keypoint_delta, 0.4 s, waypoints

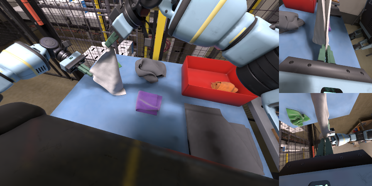R -114 175 358, -73 66 18, -24 0 -97, 3. L -261 346 375, 80 50 -32, -37 0 -93, 4. Base. Head 14 54. Camera 502, 0 81 58, 100 0 0

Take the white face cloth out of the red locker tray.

R508505498499499494501499503 L481463505499514517493514510 B500500500
